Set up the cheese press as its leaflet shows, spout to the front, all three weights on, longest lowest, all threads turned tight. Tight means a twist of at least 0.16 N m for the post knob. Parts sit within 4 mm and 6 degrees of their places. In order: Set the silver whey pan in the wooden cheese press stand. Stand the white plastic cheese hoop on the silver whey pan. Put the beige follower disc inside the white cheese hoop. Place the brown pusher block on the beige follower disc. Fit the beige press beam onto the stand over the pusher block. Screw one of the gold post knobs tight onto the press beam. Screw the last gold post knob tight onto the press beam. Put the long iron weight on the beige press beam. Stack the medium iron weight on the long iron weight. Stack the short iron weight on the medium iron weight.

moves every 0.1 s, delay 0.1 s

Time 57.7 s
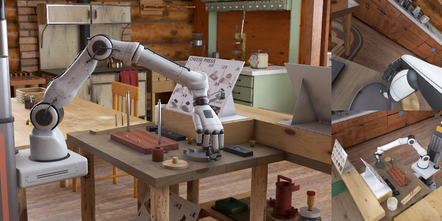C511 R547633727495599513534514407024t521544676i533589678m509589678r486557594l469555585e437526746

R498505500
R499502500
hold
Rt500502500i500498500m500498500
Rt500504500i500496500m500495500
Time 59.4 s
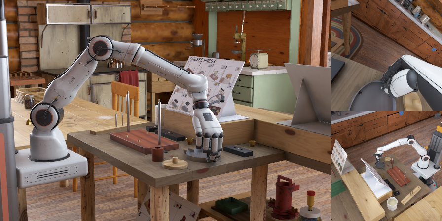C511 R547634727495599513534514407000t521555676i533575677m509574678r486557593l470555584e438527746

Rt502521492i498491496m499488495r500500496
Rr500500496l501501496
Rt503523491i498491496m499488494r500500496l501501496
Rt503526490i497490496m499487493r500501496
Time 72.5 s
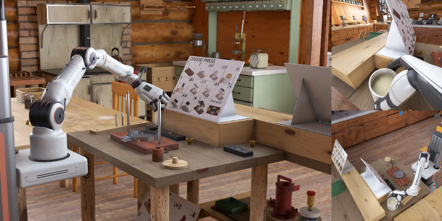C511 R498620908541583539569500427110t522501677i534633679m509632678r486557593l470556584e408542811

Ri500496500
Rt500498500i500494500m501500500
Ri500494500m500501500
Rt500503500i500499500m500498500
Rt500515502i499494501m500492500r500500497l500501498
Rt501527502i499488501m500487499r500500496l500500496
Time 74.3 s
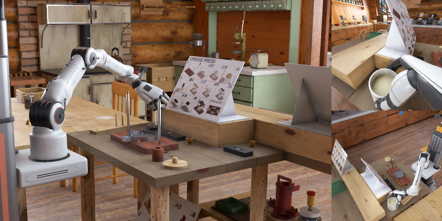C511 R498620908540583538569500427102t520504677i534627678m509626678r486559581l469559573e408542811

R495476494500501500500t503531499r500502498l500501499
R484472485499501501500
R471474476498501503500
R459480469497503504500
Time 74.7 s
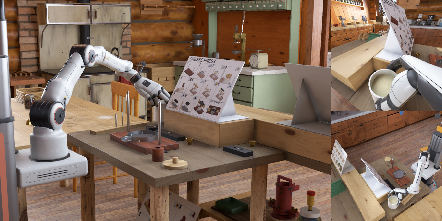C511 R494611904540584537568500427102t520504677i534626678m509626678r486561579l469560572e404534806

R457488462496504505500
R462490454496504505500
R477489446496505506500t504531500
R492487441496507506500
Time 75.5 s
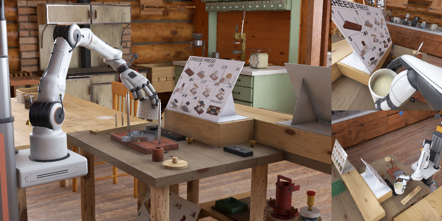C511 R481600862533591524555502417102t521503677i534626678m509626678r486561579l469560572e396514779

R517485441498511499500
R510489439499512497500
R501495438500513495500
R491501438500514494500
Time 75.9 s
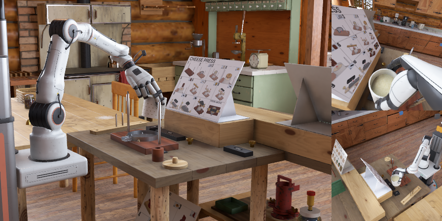C511 R487596836538591519542501409102t521503677i534626678m509626678r486561579l469560572e393509765

R481505441500514493500
R474508443501515493500
R473509449501513494500
R477509457500510495500
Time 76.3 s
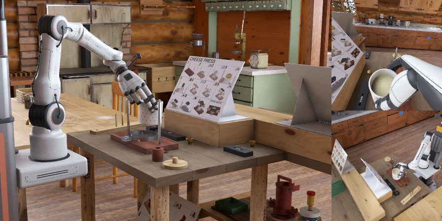C511 R478599809551585512522501402102t521503677i534626678m509626678r486561579l469560572e384506752

R483509468500507497500
R490509481
R496506490
R498502496
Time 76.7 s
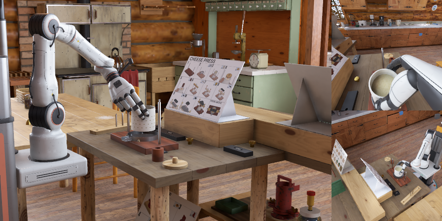C511 R474603799555583509516500401102t521503677i534626678m509626678r486561579l469560572e381506746

R499499499
hold
hold
hold
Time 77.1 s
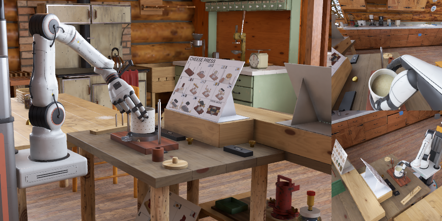C511 R474604799554584509516500401102t521503677i534626678m509626678r486561579l469560572e382506747

hold
R500499498500500499500t504531499m499484498
R500500497
R499501497501500499500
R499502498501500499500
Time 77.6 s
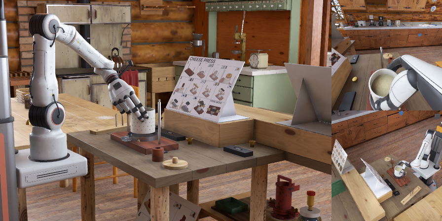C511 R474604799555583509516500401102t521503677i533626678m508626678r486561579l469560572e382506747

R499503498
R500503499
R500503499
R499503499
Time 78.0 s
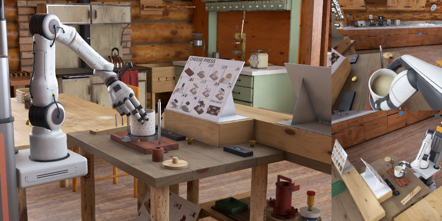C511 R474607798556583509516500401102t522503677i533626678m508626678r486561579l469560572e382506748

R499504499
R499504499
R499503499
R499503499
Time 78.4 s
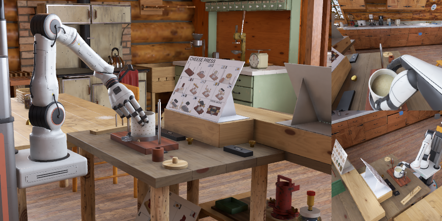C511 R474609798556583509516500401102t522503677i533626678m508626678r486561579l469560572e383506749

R499503500
R499503500
hold
R500500499t502531499m500484498
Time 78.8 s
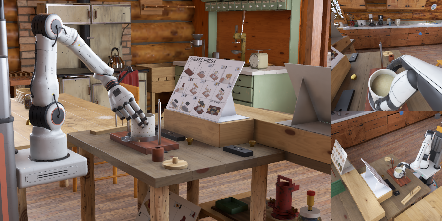C511 R474611799556583509516500401102t522503677i534626678m508626678r486561579l469560572e383506750

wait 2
R500501499t501516500i499492500m500492499
R500500499t500501500i499500500m499500500
Rt500499500i500501500m500501500
Rt500499500i500502500m500502500
Rt500499500i500502500m500502500
R500499499t500498500i500503500m500503500
R500498499t500492500i500509500m500510500r500498505l501498505
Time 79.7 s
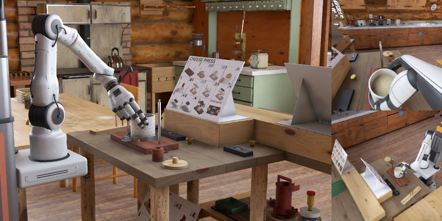C511 R474611799556583509516500401109t522499677i533630678m508629678r486561579l469560572e383506750

R500497499l500498504
Rt500497500r500497510l501497508
Rt500502500l500499503
Rr500500505l502497505
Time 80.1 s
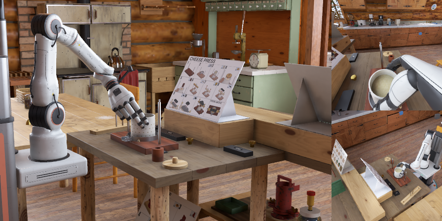C511 R474610798556583509516500401122t522494677i534637678m508638678r486558589l469557579e383506749

Rr500500503l501498504
Rr500500503
R500495500l500500502
R500489500r500499502l500501502
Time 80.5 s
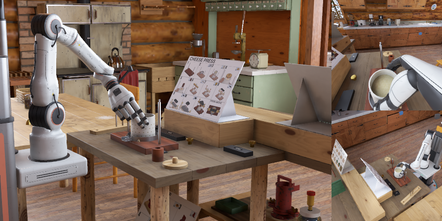C511 R474610798556583509516500401121t522495677i534637678m508638678r486558592l470555583e383506749

R500483499
R500478499r500500501
R500475499
R500475500
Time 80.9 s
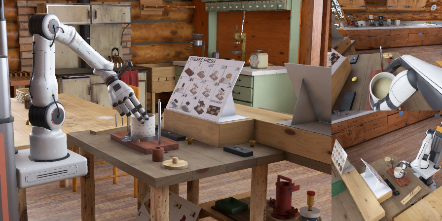C511 R474601798555583510516501401121t522495677i534637678m508638678r486557594l469555585e380506745

R500484499
hold
hold
hold
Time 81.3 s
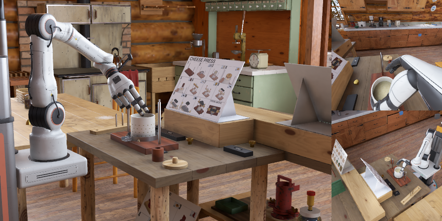C511 R474597798555583509516501401121t522495677i534637678m508638678r486557594l469555585e379506743

hold
hold
R500500500
hold
hold
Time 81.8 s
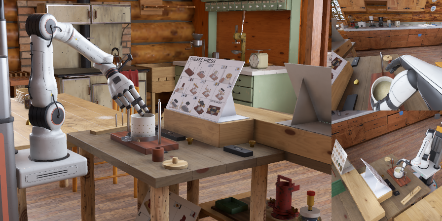C511 R474597799556583509516500401121t522495677i533638678m508638678r486557594l469555585e380506743

hold
Rt499499500i499501500m500499500
Rt500497500i497504500m499480497
Rt500494499i493507499m498443476
Rt500492499i491508499m499434449
Rt500492498i492506498m502451435
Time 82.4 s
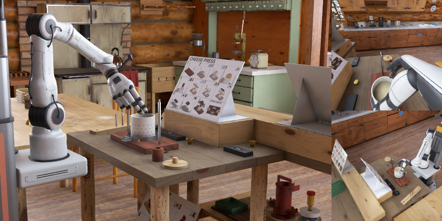C511 R474597799556583509516500401103t522489676i526645677m507581651r486557594l469555585e379506743

Ri495503499m502481455
hold
Rm500499495
hold
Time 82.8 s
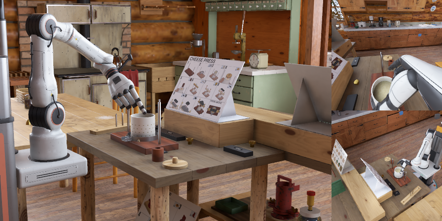C511 R474597799556583509516500401100t522484675i522648676m509562605r486557594l469555585e380506743

Rm500500499
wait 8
R497492494t500512502i500496501
R494485485t500517502i500491502
R492487467500501499500t500517501i500488501
R492495451500503499500t500513500i500486500
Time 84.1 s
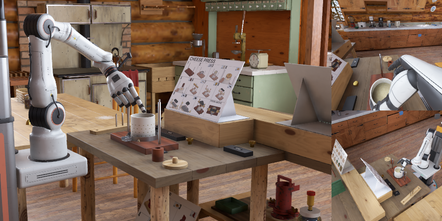C511 R472593794556582510516501401083t522498677i522641678m509562605r486557594l469555585e375507736

R496502444500504499500t500513500i500488500
R501505443499504499500t500515500i500488500
R507508443499505499500t500515500i500487500
R512510445499506499500t500511500i500488500
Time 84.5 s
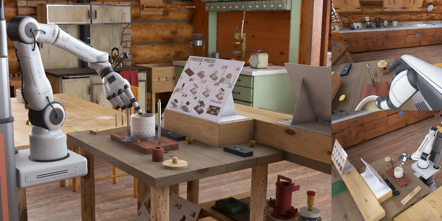C511 R473595767557582507511501401053t522518677i522622678m509562605r486557594l469555585e361511724

R518512447498507500500t500509500i500487500
R523513448498507500500t500508500i500488500
R527513451498507500500t500508500i500488500
R529514452498507500500t500508500i500488500
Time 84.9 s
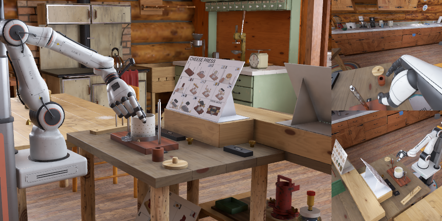C511 R481599748557582503504501400036t522527677i522608678m509562605r486557594l469555585e356510732

R532514453498507500500t500502500i500496500r500500499
R534515455499506500500t501512498i501487498m500500497r500500497l501500497
R536515458499505500500t500502500i500498500m500500501r499500500l501500500
R537517460499505500500t500506499i500493499m500500499r500500499l501500500
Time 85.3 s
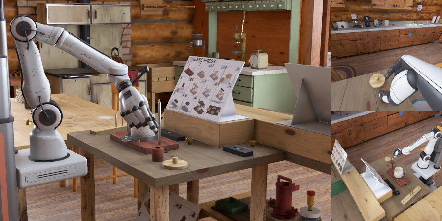C511 R495606728556583499496501400020t522537676i522595677m509562604r486557592l470556583e370507743

R533516468499504500500t500514497i501486497m500500496r500501497l500501497
R528515476t499498501i499502501m500500501r500500501l500500501
R519513486498502499500
R511511493m500500503l500500502
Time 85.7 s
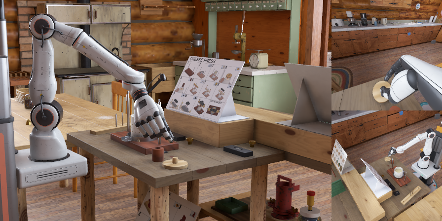C511 R509613715555583497493501400014t521542676i522592677m509561603r486557592l470556583e386506745

R504507498m500500501l500500501
hold
Rl501500500
hold
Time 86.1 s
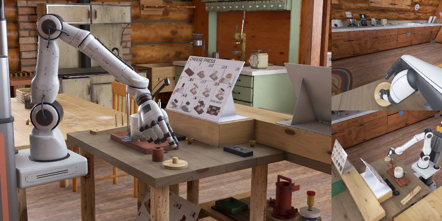C511 R510615714556583495492500400023t521535677i522597679m509561606r486557594l469555585e388506745

R500501500
R500507500
R500514499501500500500
R500520499
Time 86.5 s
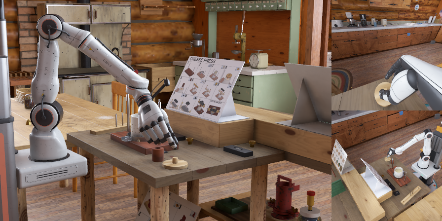C511 R510618714556583495492500400023t521535677i522597679m509561606r486557594l470556585e391506746

R500522499
R500520500
R500517500t501503500i500497500
R499513500t501505499i500494499m500500499r500500499
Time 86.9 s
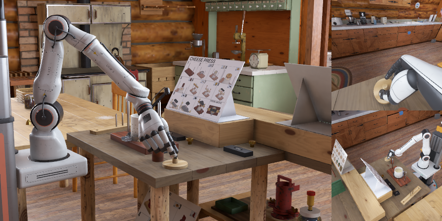C511 R511627713556583496492500400023t521535677i522597679m509561606r486557594l470556585e397507746

R499509501t501503500i500496500m500501500r501500500
R499505501t500502499i500497499r501500500
R500502500t501509498i501491498m500500498r500500498l500500498
Rt500501500i500498500m499500500r499500500l500499500
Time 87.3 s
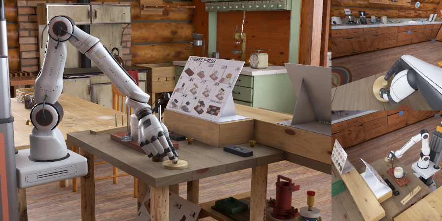C511 R511630714556583496492500400014t522541676i522591677m509562605r487557593l470556584e399508746

R499500500t500502500i500498500l500500501
Rt500508499i501492498m500500497r500501497l500501498
Rt501520495i502480494m501500495r500500496l501501496
Rt500498501i499503501m500500502r500500501l501500501
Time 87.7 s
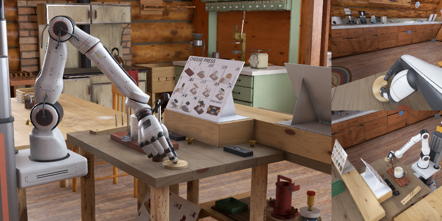C511 R511630714556583496491500400006t522546675i523586677m509562603r486558591l469556583e399508746

Rt500504499i500497499m500500503r500500502l501499502
Rt502516495i503485495m500500499r500501498l500500499
Rt503528490i505472489m500500495r500500496l501500496
Rr500500496l501501496
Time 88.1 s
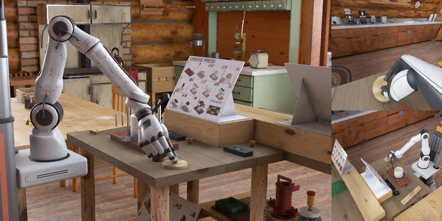C511 R511631714556583496492500400005t522547675i523585677m509562602r486558590l470556582e399508746

R500499500t503528490m500500496r500500496l501501496
Ri504474490m500500496r500501496
Rm500500496r500501496l500501497
Rm500500496r500501496l500501497
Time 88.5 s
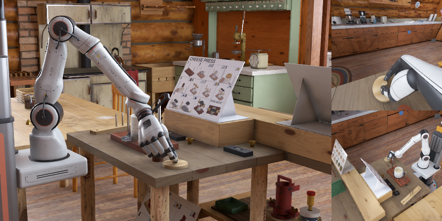C511 R511630714556583496492500400004t522548675i523585677m509562597r486558585l470557577e399508746

Ri504473489m500500496r499501496l500501497
Rm500500496r499501497l500501497
Rm500501496r499501497
R499499500
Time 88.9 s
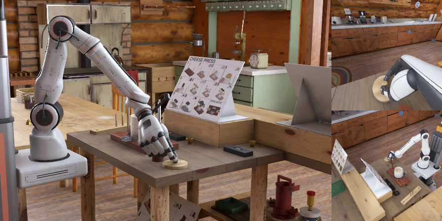C511 R511630714556583496491500400004t522548675i523584677m509562592r486559581l469559573e399508746

Rm500502498r500502499l500501499
hold
hold
R499496501
R499493501
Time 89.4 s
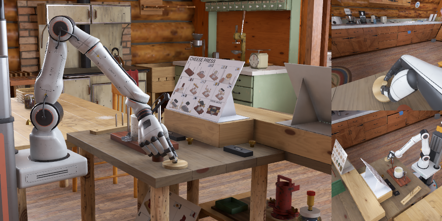C511 R510630714556583496491500400005t522548675i523585677m509564589r486561580l469560572e399508746

R500487500
R500481501
R497474506
R494467514
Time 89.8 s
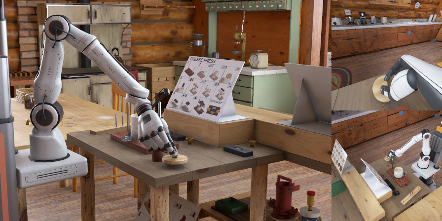C511 R510620716556583496491500400005t522548675i523585677m509564589r486561580l469560572e393507746

R487462524
R479462533500499501500
R472467540500498501500
R467475543501497501500
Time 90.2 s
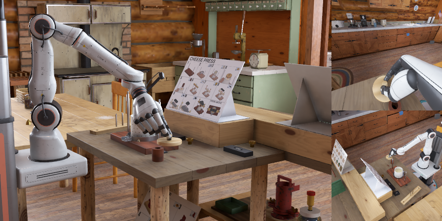C511 R501607728556583495492500400005t522548675i523584677m509564589r486561580l469560572e376506744

R465480543501496501500
R464481543501495501500
R464480542501494501500
R464480542501494501500
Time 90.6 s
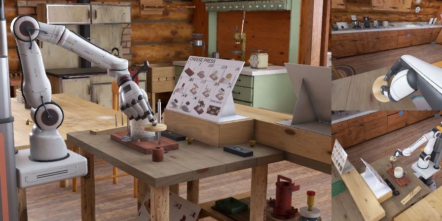C511 R483596749556583499499500400005t522548675i523584677m509564589r486561580l469560572e362508735

R467481544501493501500
R471483548501493502500
R482487552501493501500
R493491556501493501500
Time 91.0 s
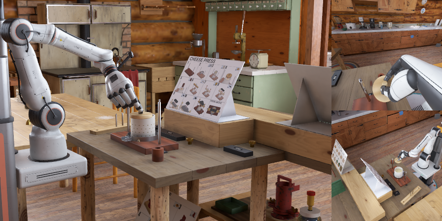C511 R473590767556583504507499400005t522548675i523584677m509564589r486561580l469560572e363510726

R502497559501494500500
R508502557501495500500
R508506549501496500500
R504508540502496500500
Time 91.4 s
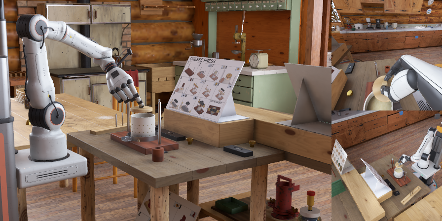C511 R474591794556583507514499401005t522548675i523584677m509564589r486561580l469560572e376506738

R500509526
R499509514501498500500
R500506505
hold
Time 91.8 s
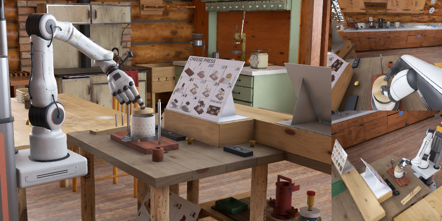C511 R474594800556583508515499401005t522548675i523584677m509564589r486561580l469560572e380506744

hold
hold
hold
hold
R500500499
